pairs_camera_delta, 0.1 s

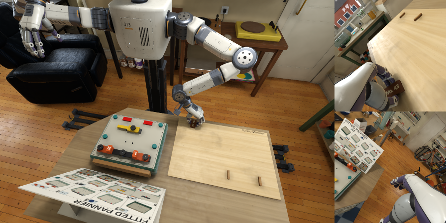R -468 -261 623, 1 62 78, -21 76 -61, 96, tips 15 -12 123, 21 106 124, 4 106 125, -13 107 122, -28 104 102. L 155 67 904, 0 63 78, -95 -24 20, 28, tips 15 -24 125, 24 -67 125, 7 -68 125, -10 -40 66, -22 -39 60. Base. Camera 772, -1 -62 -78

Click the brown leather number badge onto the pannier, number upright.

R: position x=+2 y=+1 z=-1 rotation rx=+0.1 ry=+0.0 rz=+0.0 | L: position x=+3 y=+2 z=+2 rotation rx=+0.2 ry=+0.3 rz=-0.5 grip=-17 thumb thumb_x=+1 thumb_y=-15 thumb_z=-4 index index_x=-1 index_y=+5 index_z=-1 middle middle_x=-1 middle_y=+5 middle_z=-2 ring ring_x=+0 ring_y=+0 ring_z=-2 little little_x=+1 little_y=-1 little_z=-3 | base forward=+0 left=+0 turn_left=+0.0
